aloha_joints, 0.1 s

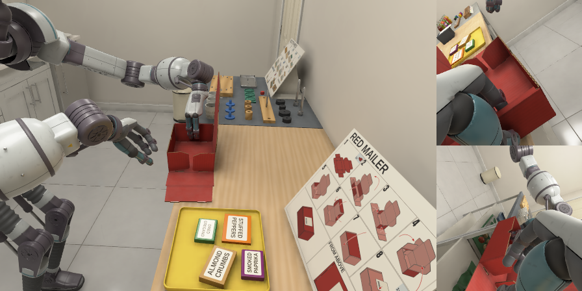R joints 56 67 -30 125 97 -50 -70, 615 -200 988, 54 23 -81, -16 97 17, 30, tips 22 33 153, 30 83 155, 6 83 155. L joints 78 41 -49 96 90 -79 -49, 712 135 898, 1 -1 -100, -1 100 -1, 3, tips 22 -45 153, 30 -69 154, 6 -69 154. Torso joints 441. Base. Camera 847 -1011 1460, -3 88 -47, 100 4 3
[1.366, 0.722, -0.849, 1.668, 1.576, -1.378, -0.851, 0.03, 0.022, -0.045, 0.153, 0.030, -0.069, 0.154, 0.006, -0.069, 0.154, 0.979, 1.162, -0.530, 2.178, 1.701, -0.866, -1.229, 0.25, 0.022, 0.033, 0.153, 0.030, 0.083, 0.155, 0.006, 0.083, 0.155, 0.441, 0.000, 0.000, 0.000]

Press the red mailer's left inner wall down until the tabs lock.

[1.374, 0.712, -0.853, 1.650, 1.603, -1.413, -0.918, 0.00, 0.024, -0.068, 0.144, 0.029, -0.055, 0.148, 0.006, -0.061, 0.150, 0.978, 1.162, -0.529, 2.177, 1.702, -0.865, -1.230, 0.25, 0.022, 0.033, 0.153, 0.030, 0.083, 0.154, 0.006, 0.083, 0.155, 0.441, 0.000, 0.000, 0.000]
